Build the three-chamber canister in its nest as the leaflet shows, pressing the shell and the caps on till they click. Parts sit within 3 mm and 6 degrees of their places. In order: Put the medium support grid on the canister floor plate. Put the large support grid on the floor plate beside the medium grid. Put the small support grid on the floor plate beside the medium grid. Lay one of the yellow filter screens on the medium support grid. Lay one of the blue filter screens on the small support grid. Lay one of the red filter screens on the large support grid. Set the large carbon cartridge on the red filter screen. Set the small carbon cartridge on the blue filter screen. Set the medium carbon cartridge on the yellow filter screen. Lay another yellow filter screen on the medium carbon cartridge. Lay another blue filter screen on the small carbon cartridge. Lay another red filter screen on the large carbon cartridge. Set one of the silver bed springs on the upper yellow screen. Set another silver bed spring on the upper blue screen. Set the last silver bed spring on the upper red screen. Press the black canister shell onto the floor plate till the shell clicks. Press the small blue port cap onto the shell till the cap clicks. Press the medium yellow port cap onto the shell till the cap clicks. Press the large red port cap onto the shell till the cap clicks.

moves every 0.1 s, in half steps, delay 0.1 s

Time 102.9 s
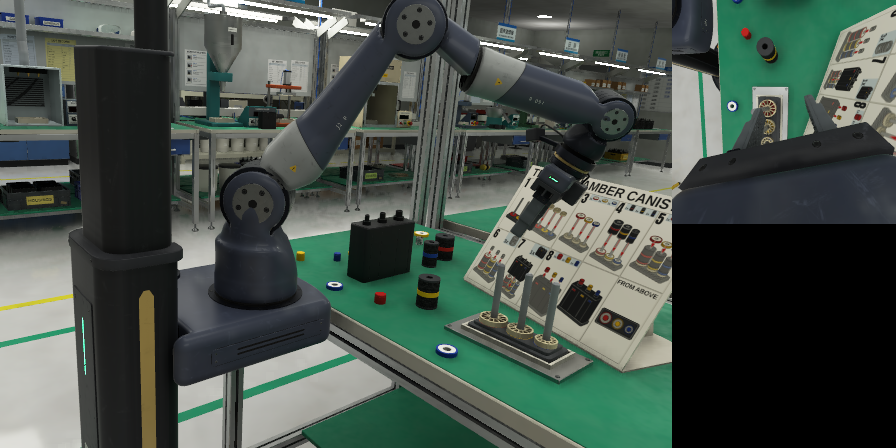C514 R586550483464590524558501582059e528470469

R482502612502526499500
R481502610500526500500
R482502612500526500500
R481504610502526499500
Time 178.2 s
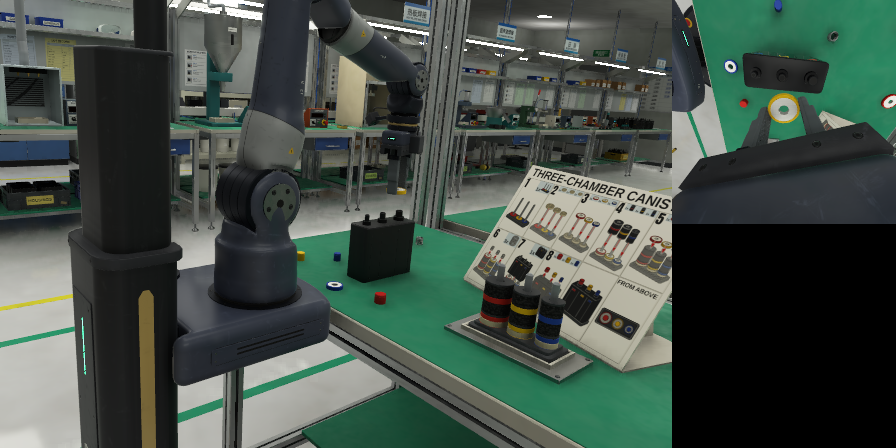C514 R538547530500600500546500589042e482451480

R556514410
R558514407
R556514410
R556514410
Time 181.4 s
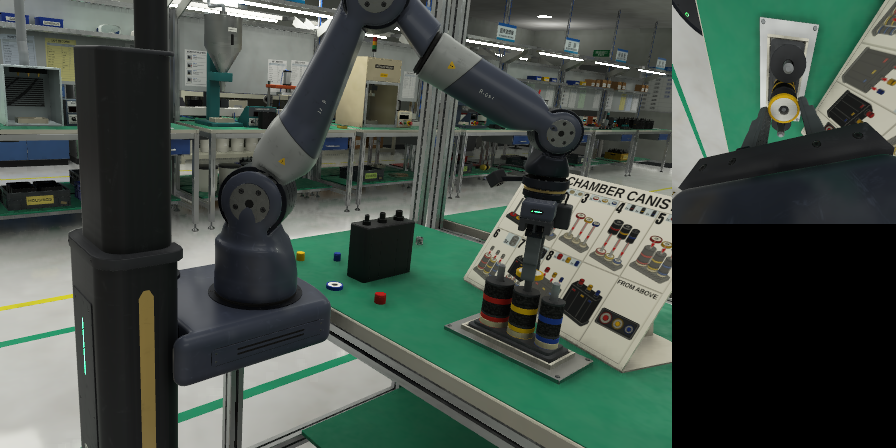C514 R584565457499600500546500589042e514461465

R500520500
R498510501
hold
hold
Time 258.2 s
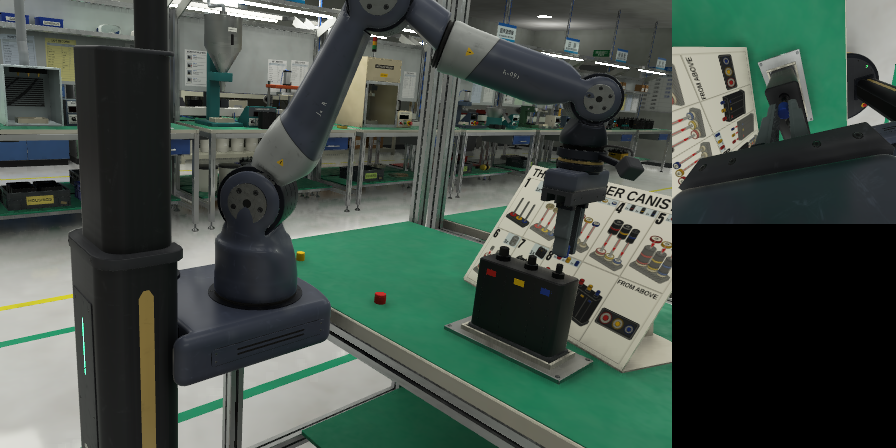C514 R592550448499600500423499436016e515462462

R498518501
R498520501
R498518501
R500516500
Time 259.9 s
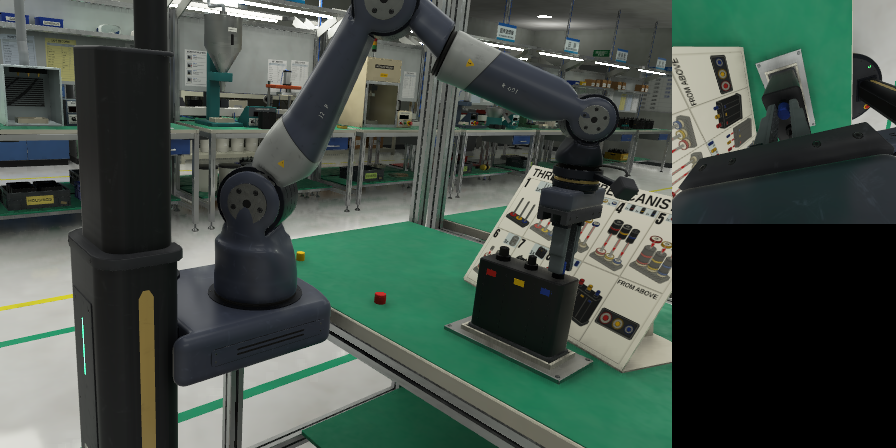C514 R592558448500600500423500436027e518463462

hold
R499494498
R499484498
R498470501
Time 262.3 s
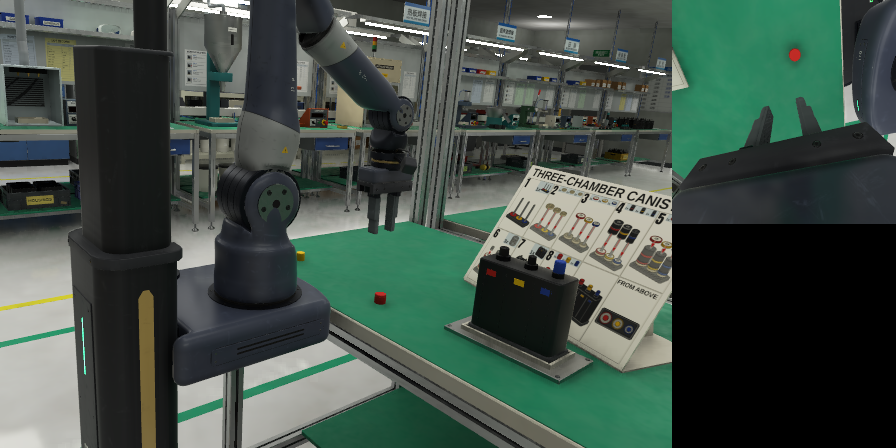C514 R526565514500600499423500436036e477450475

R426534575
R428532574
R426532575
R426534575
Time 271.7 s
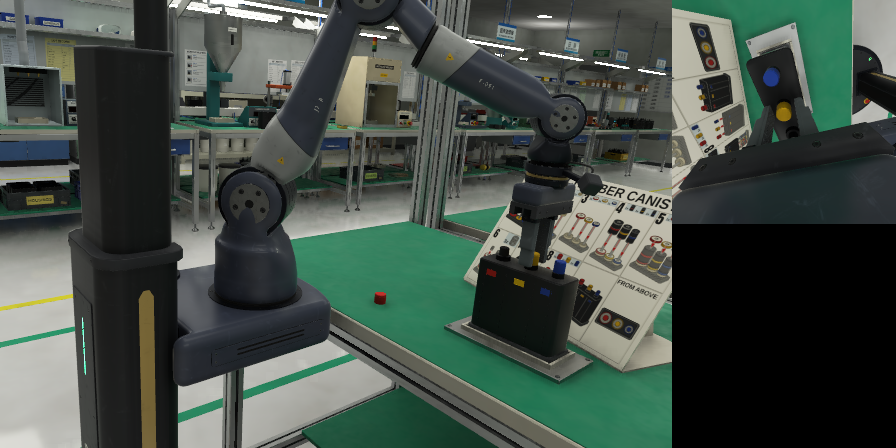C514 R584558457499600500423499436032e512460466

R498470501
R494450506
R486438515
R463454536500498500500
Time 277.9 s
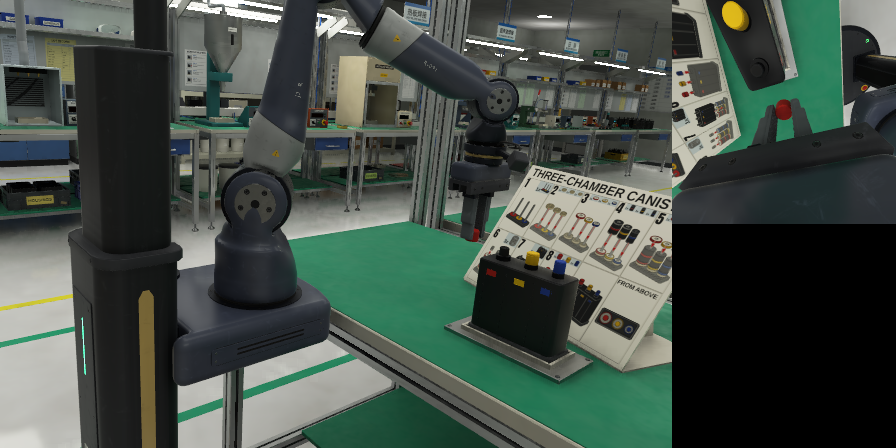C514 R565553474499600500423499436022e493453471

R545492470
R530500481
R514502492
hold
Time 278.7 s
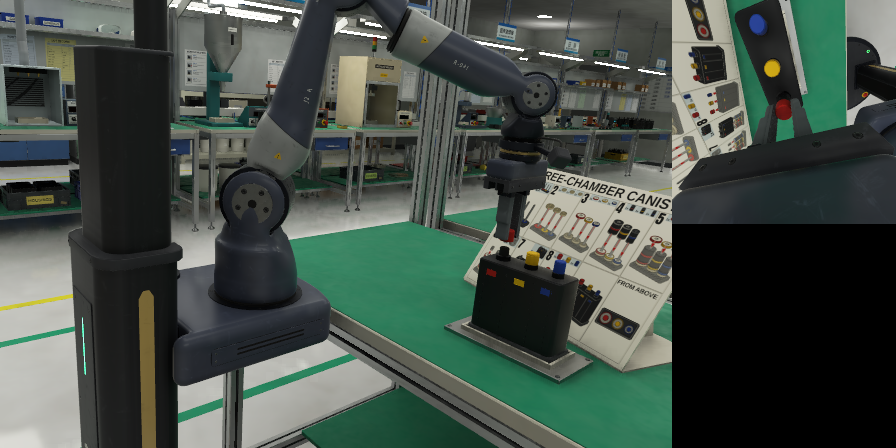C514 R576551467500600500424500435022e501455470

hold
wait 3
R499506502
R499512502
R500518500
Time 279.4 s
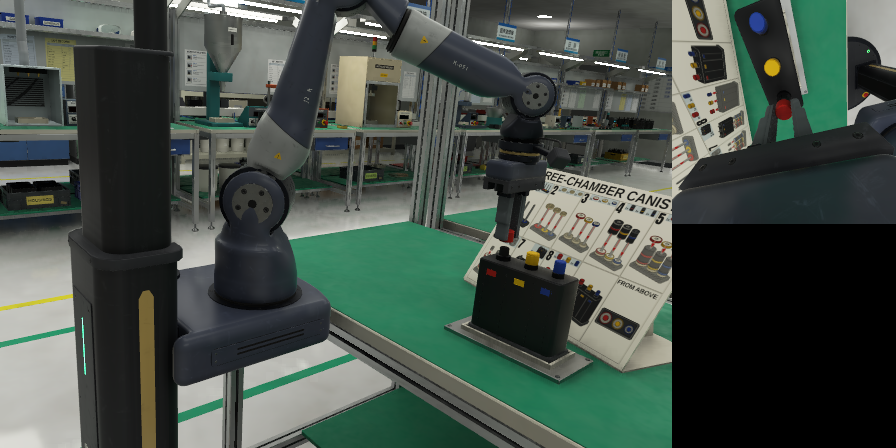C514 R576551467500600500424500435022e501455470

R500520500
R498518501
R498516501
R500518500
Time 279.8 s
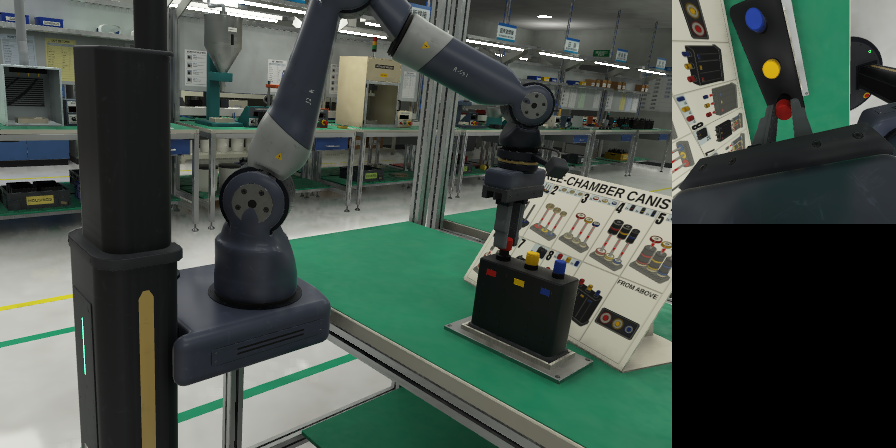C514 R576555467500600500424500435022e503455470

R500516500
R498514501
R498520501
R498524501
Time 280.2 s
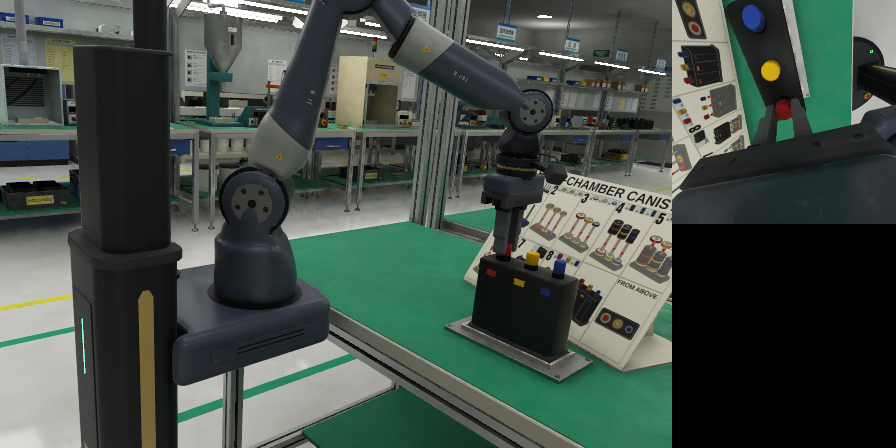C514 R576557467500600500424500435022e504456470

R498528501
R498528501
hold
hold
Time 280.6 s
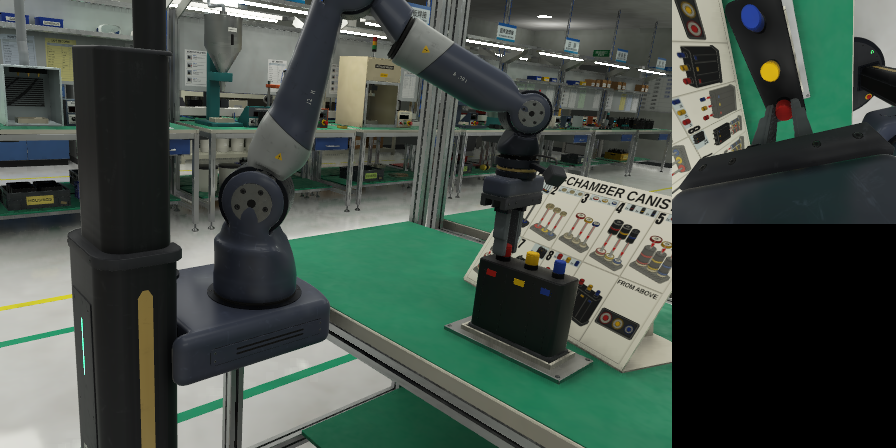C514 R576558467501600500424500435022e504456470

hold
R498512501
R498500501501500502513
R498498501
hold
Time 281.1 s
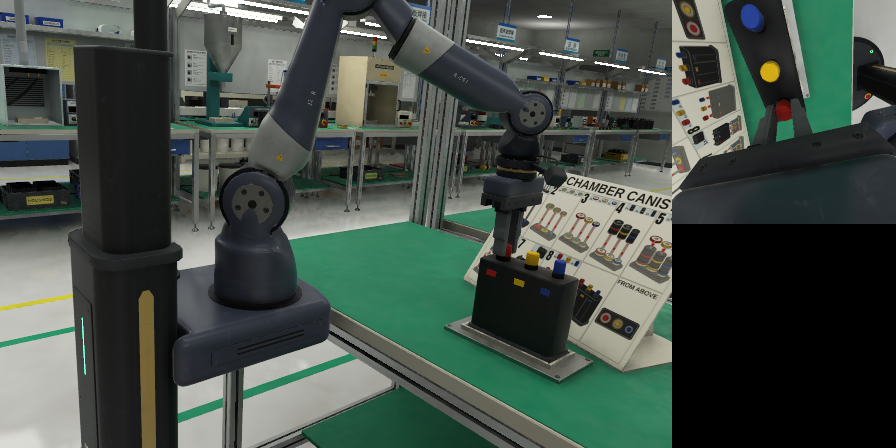C514 R576558467500600500424500435026e504456470

hold
R500496500
R500488500
R498476501500500500525
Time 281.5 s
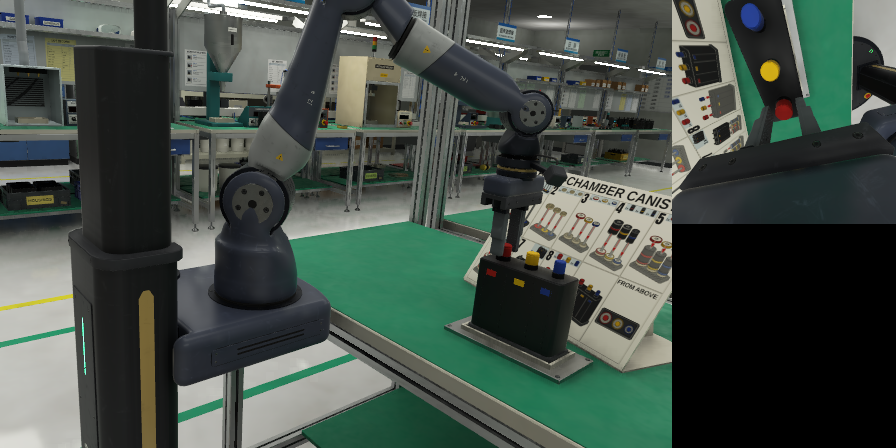C514 R576557467500600500424500435035e504456470

R492460500
R485446500
R471436500
R458432500
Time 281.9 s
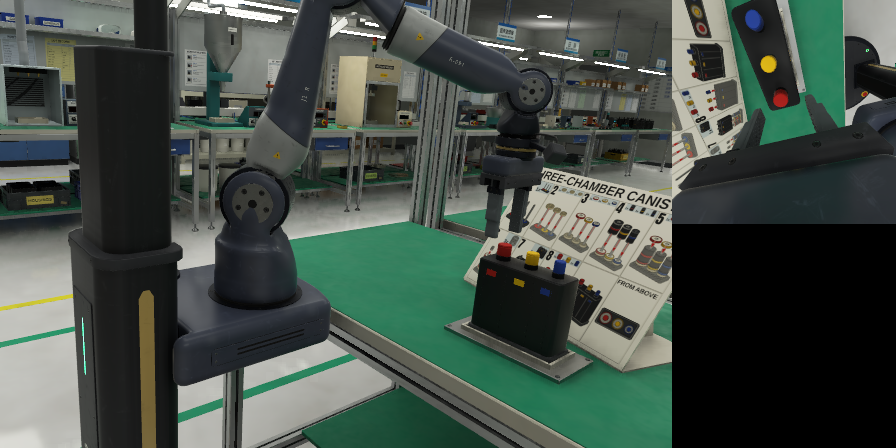C514 R574548467500600500424500435060e499454470

R454436501
R461446501
R473462502
R484474501
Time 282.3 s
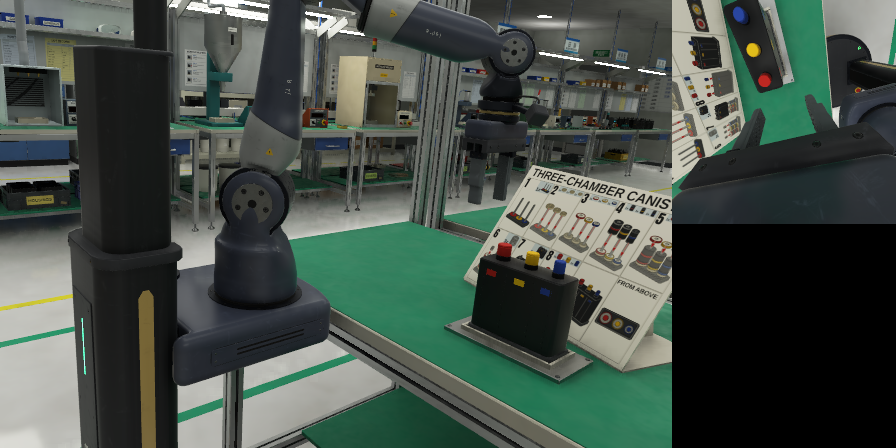C514 R565535468500600500424500436060e486451470

R492488500
hold
hold
hold
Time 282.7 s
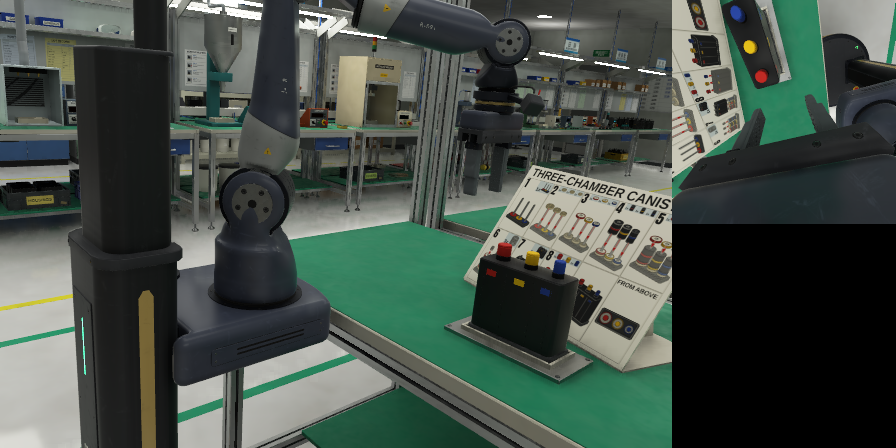C514 R563533468500600500424500436060e483451470

hold
hold
R499500498
hold
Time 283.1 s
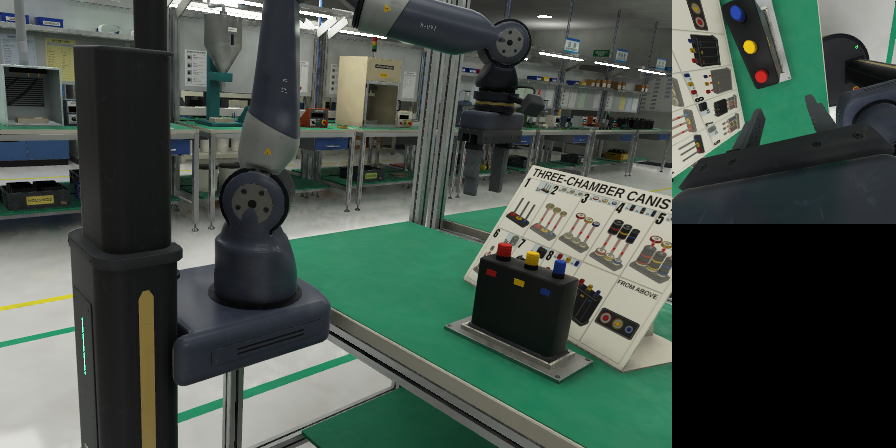C514 R563533468500600500424500436060e483451470

hold
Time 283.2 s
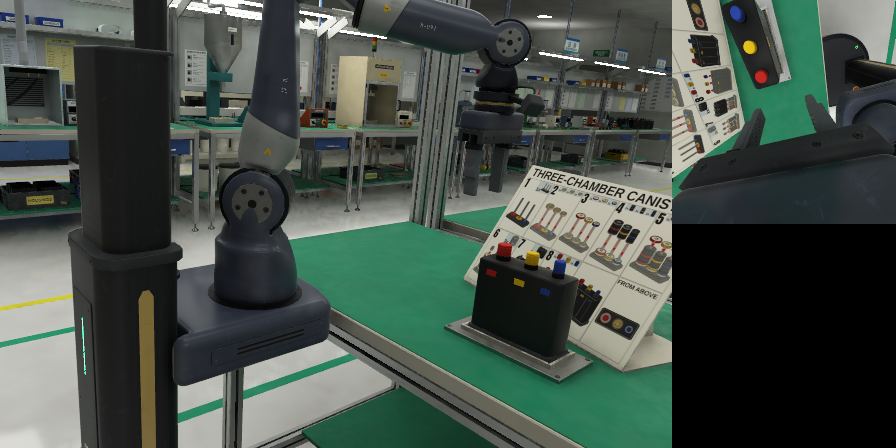C514 R563533467500600500424500436060e483451470

R500500500
hold
hold
hold
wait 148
done
